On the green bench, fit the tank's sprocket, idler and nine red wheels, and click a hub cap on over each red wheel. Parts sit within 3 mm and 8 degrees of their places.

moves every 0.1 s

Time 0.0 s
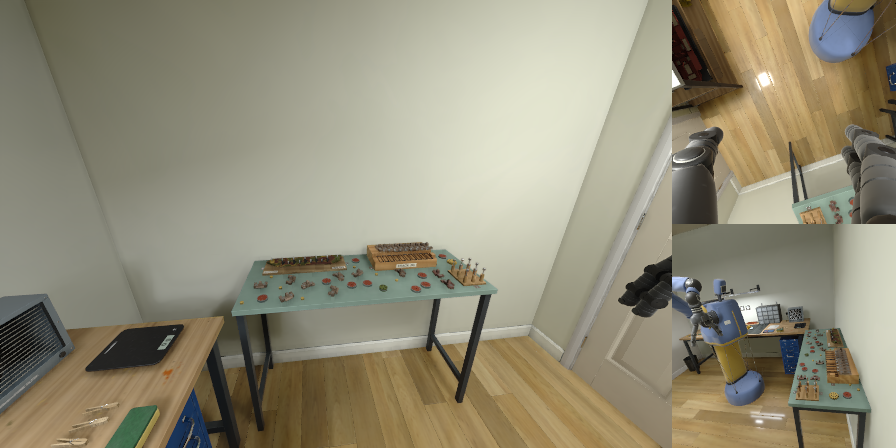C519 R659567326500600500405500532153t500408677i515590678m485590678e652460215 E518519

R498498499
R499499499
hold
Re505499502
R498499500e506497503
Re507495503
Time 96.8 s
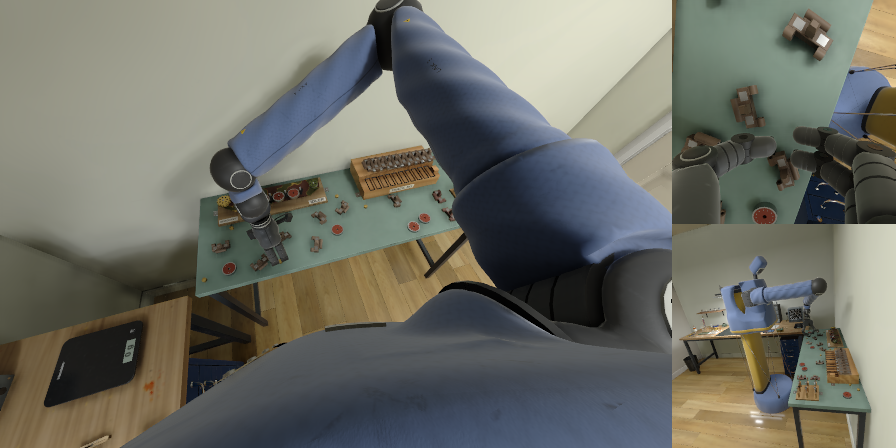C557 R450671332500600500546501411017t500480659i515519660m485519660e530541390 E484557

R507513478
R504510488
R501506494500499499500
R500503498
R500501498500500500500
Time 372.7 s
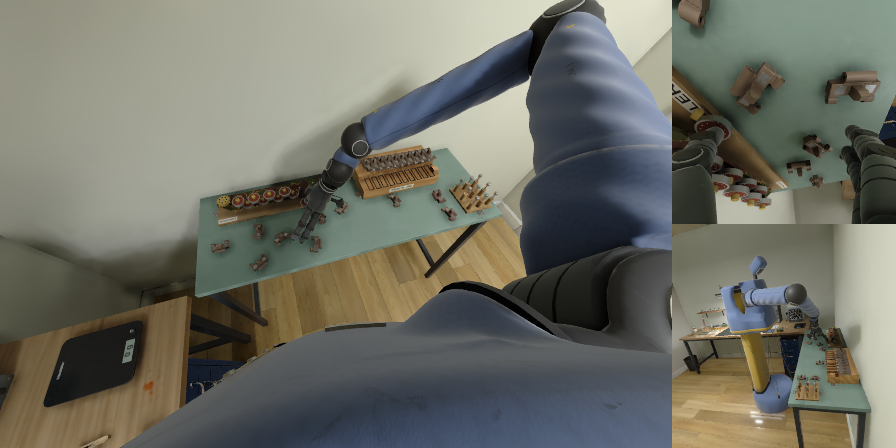C557 R469669366450586496491490401153t500409677i515590678m485589678e607541381 E484557

R492501494
R491501494e493501503
R490501493e490500504
R490501493e492504503
R490501494e492503503
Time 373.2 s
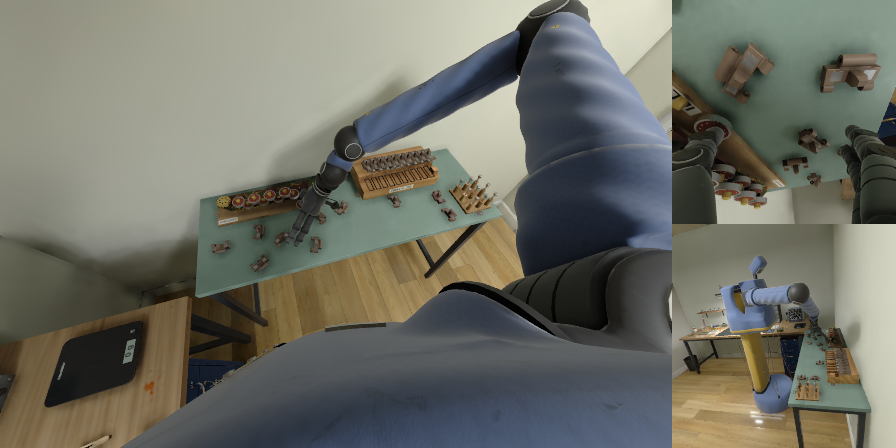C557 R465669364450586496491490401153t500408676i515590678m485589678e602541383 E484557

R493501495e495503502
R494500497e497503501
R498499498t500502501
R500496498
R500493499
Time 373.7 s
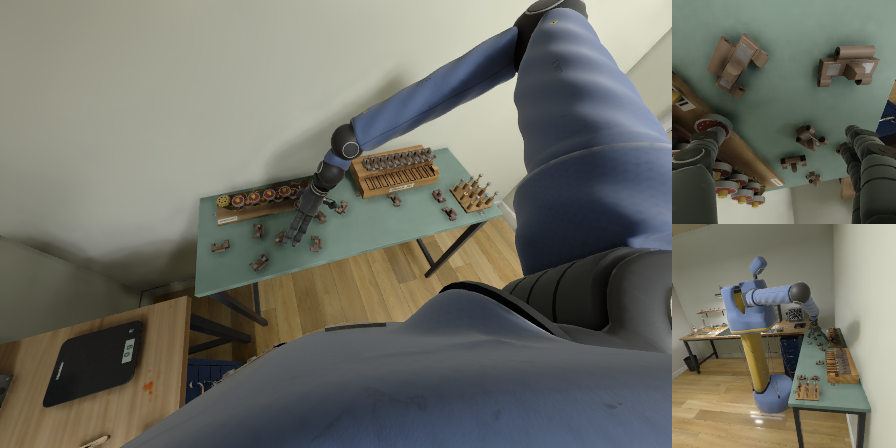C557 R463668363450586495491489401153t500411677i515590678m485589678e600540383 E484557

R499492499t500504500i500496500m500496500
R499490499499501499500t500510500i500489500m500489500
R500488500499502499500t500510499i500489499m500489499
R501490502499503498500t500508499i500490499m500490499
R503493503499505497500t500506499i500489499m500489499
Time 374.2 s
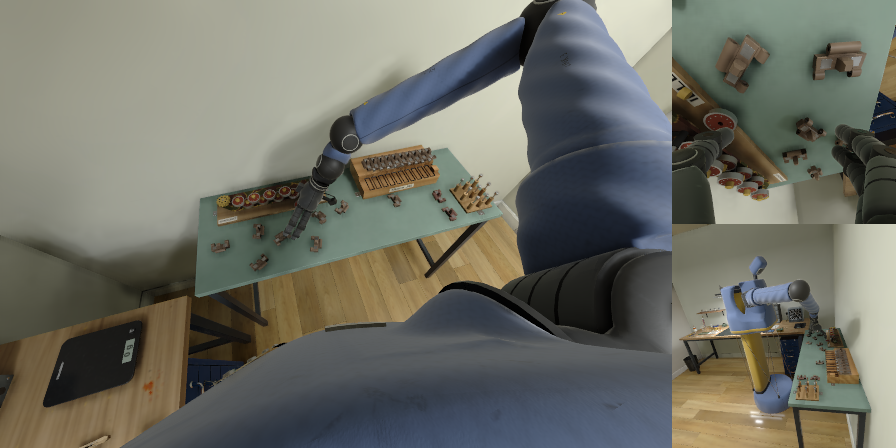C557 R464663363451587495488487402132t500422677i515576678m485576678e601537383 E484557

R503495505499506496500t500506500i500488500m500488500
R504495506499508495500t500506500i500488500m500488500
R505496507499509494500t500507499i500487500m500487500
R505496507498510494500t500507499i500488500m500488500e489488502
R505497509498511493500t500508500i500487500m500487500
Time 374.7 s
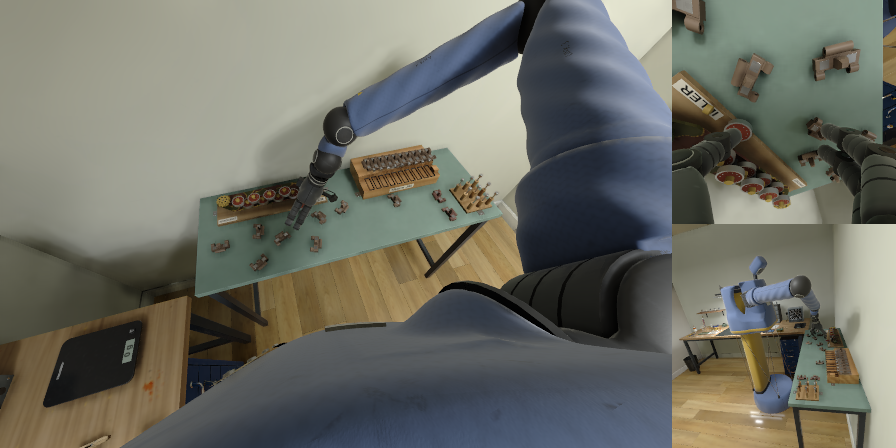C557 R467662367458591499472486405102t500433676i515557678m485557678e597532384 E484557

R506497510498512492500t500509500i500495500m500494500
R507498510498512492500t500509500i500495500m500495500
R507498511498513492500t500510500i500496500m500496500
R508498512498513492500t500510500
R507498512497513492500t500500501i500497500m500497500
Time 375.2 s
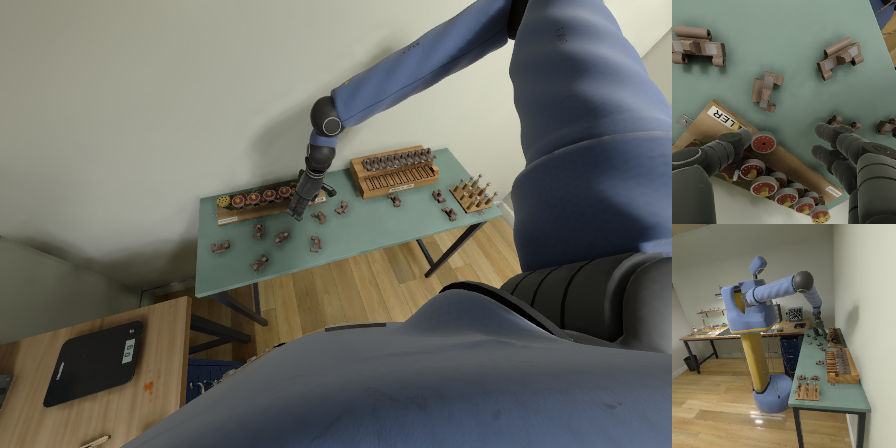C557 R472662375473596503447488416077t500448677i515548678m485548678e589527385 E484557

R507499512497513491500t500503500i500495500m500495500e482490503
R507500512498513491500t500502500i500499500m500499500e481491503
R508500512498513492500t500507499i500497500m500497500e484494502
R508500512498512492500t500503500i500502500m500502500
R508500512498511493500
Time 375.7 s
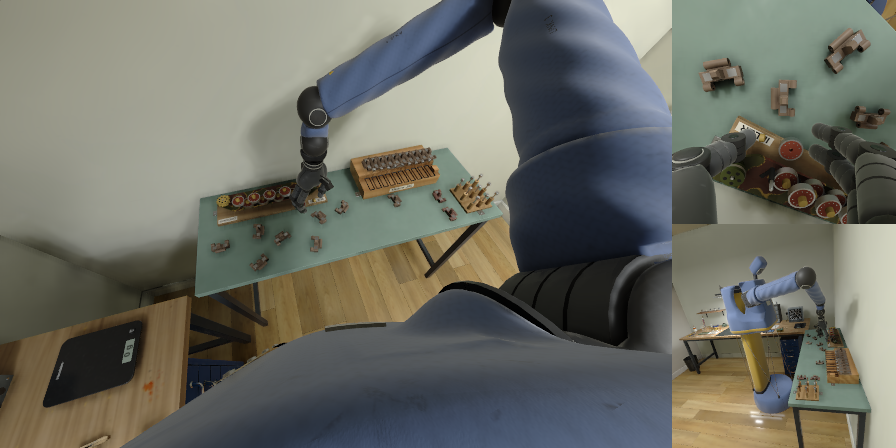C557 R477662382488599502427493432071t500452676i515546678m485545678e581522387 E484557

R507501512498510493500i500502500
R507502511498509494500
R507502510499508494500
R506502509499507495500
R506502508499506496500
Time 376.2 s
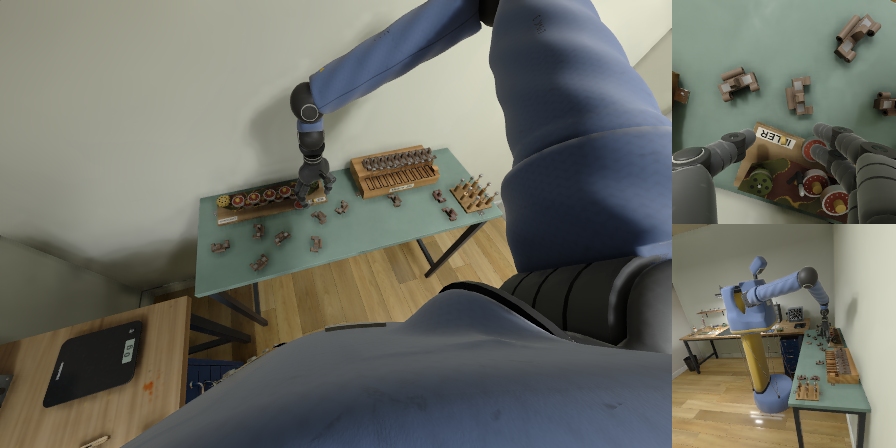C557 R481664388498600500417498444073t500452677i515547678m485547678e576522387 E484557

R505503508500504498500
R505504507500502499500
R504504505500501499500e499503501
R503504504e498503501
R501506502e499505501
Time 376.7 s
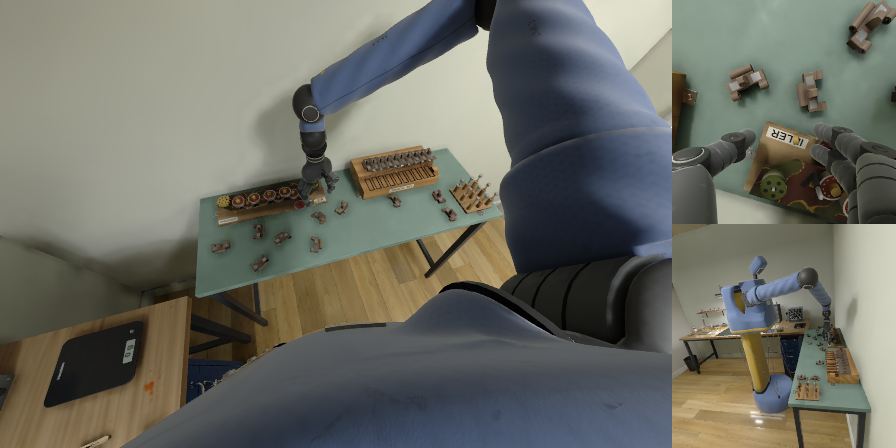C557 R484667392500600500415500447073t500452677i515547678m485547678e575524388 E484557

R501509500
hold
R500501499
hold
hold
R501503499
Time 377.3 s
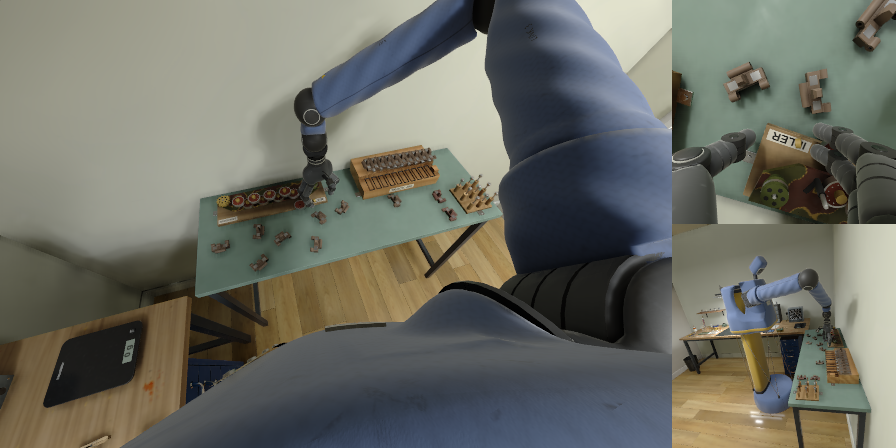C557 R484669392500600500415500447073t500452677i515547678m485547678e575525388 E484557

R503507499
R503508499
R501506499
R501503500
R501501501
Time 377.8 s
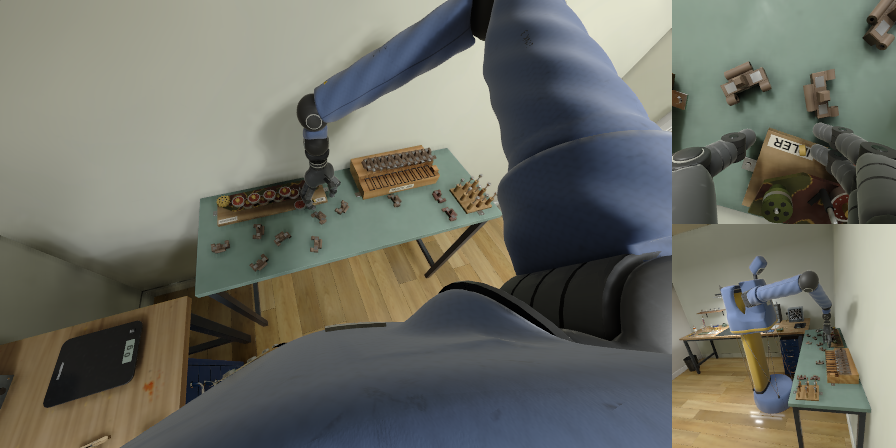C557 R485673392500600500415500447073t500452677i515547678m485547678e576528388 E484557

R502499501
R503499501
R502498501
R502496501
R502495501
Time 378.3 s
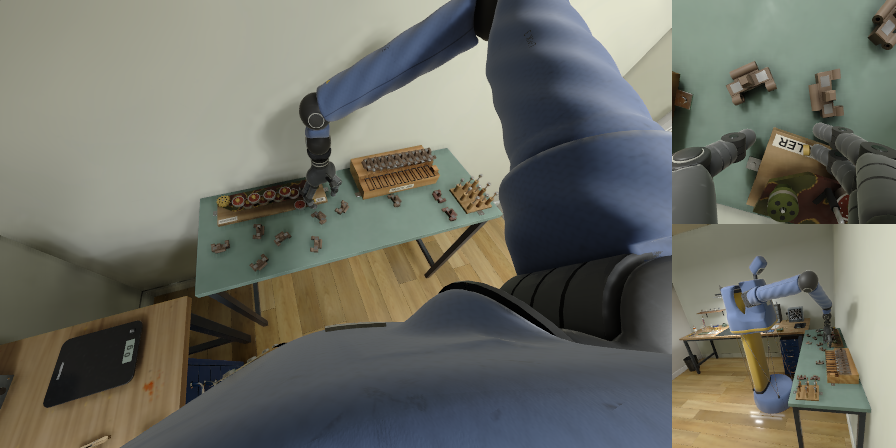C557 R487673393500600500415500447073t500452677i515547678m485547678e578528388 E484557

R502495500
R502496500
R502497501
R502497502
R503497502
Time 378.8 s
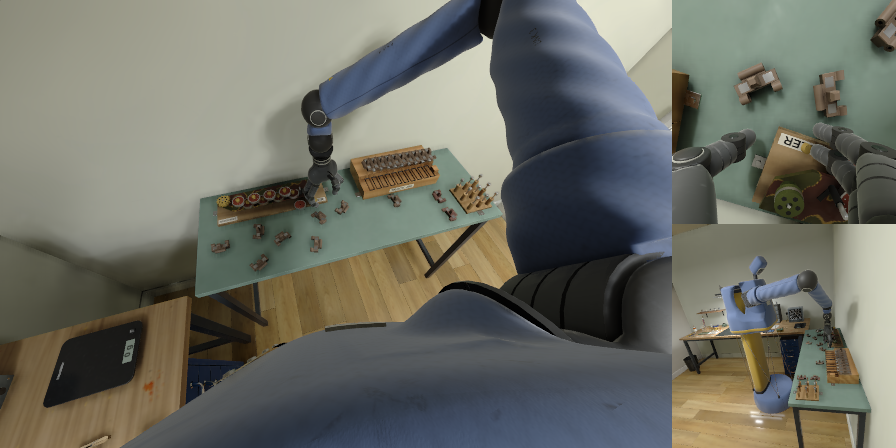C557 R488671394500600500415500447073t500452677i515547678m485547678e579527388 E484557

R503497502
R503497501
R502493501e501496499
R502490500e503492498
R500492499e502496499
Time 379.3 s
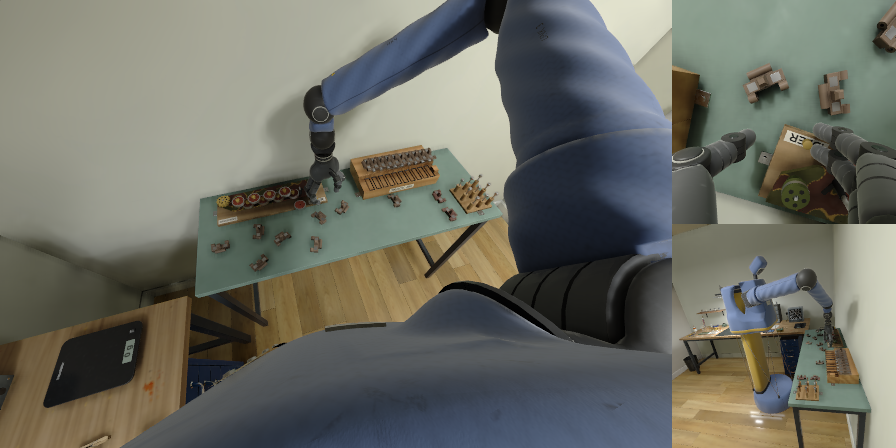C557 R490669395500600500415500447073t500452677i515547678m485547678e581524387 E484557

hold
hold
hold
hold
R496498497t500504494i500495494m500495494
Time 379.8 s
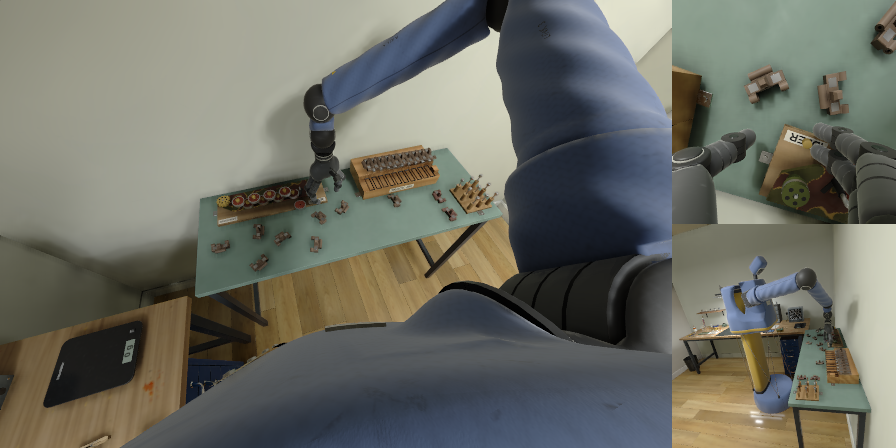C557 R490669395500600500415500447073t500452677i515547678m485547678e581524387 E484557

R491498495t500509489i500488482m500487482
R485499493t500511484i500488484m500488484
R479500491t500509492i500501500m500501500
R474501489t500502500i500502504m500502504
R472502489t500497501i500498496m500498496e473505504
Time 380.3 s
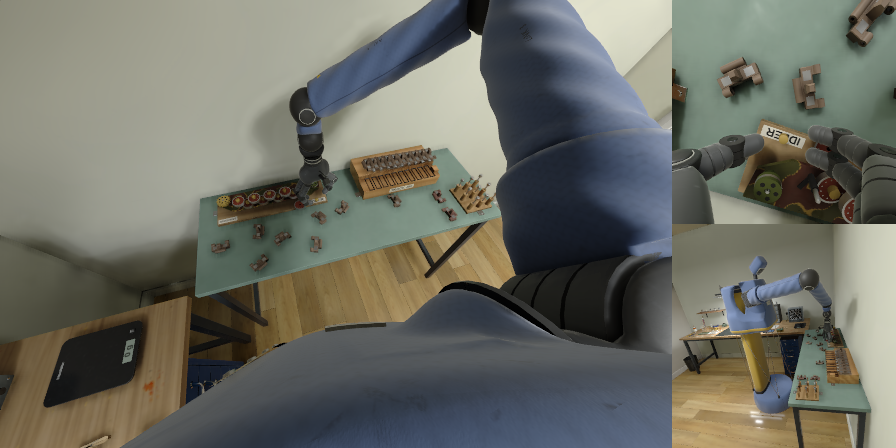C557 R480669391500600500415500447051t500464664i515538667m485538667e573525388 E484557

R471503490t500498497i500496493m500496493e473506504
R470503490t500502494i500497494m500497494e471506503
R473504491t500502498i500501501m500501501
R477505493t500504498i500498500m500498500
R483504495t500500501i500499499m500499499
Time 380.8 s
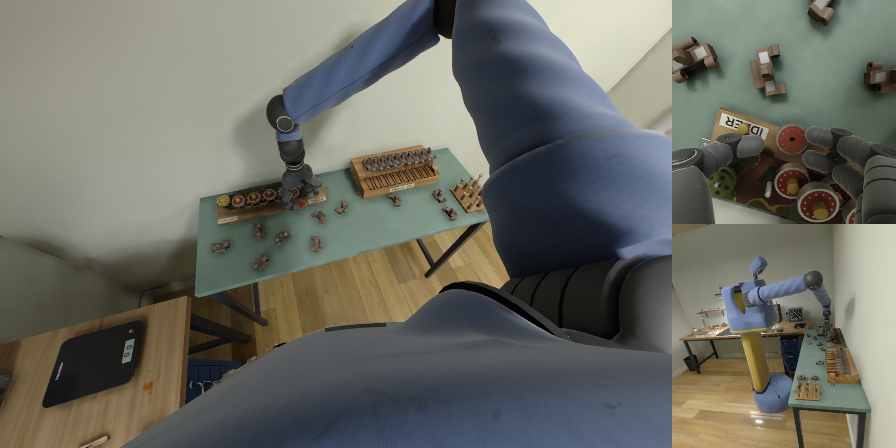C557 R467671388500600500415500447047t500465660i515534662m485534661e559527390 E484557

R489504496t500500502i500497498m500497498
R494502497t500498501i500500499m500500499
Rt500500498m500501500
hold
hold
R498502499
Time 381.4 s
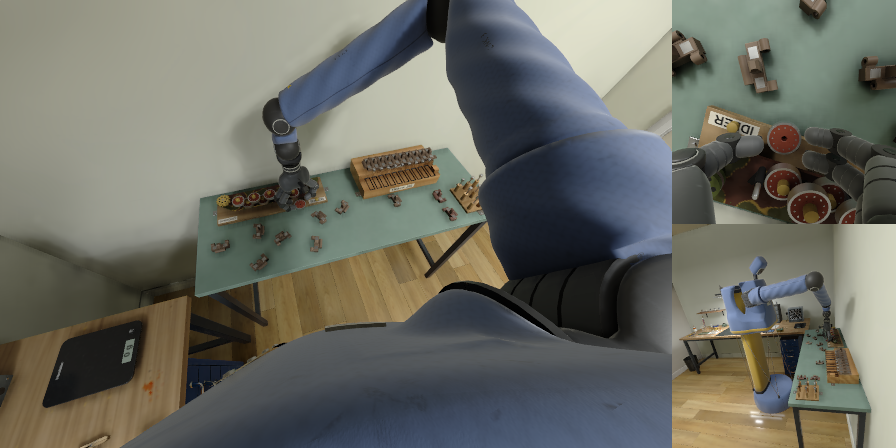C557 R464673387500600500415500447045t500465659i515533660m485533660e556529390 E484557

R497506499
R498508499
R499508500
R500506499
R500504499t500503500i500496500m500496500
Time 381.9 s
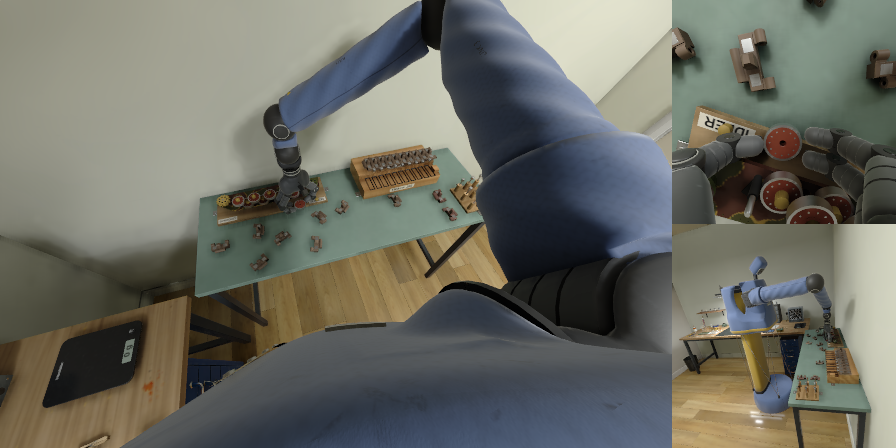C557 R463677387500600499415500447045t500465659i515533660m485533660e555532391 E484557

R499503499i500495500m500495500
R499502499t500505500
Rt500501500i500499500m500496500
Ri500501500m500499501
Rt500502499i500498499m500499500
Rt500505499i500496499m500498500
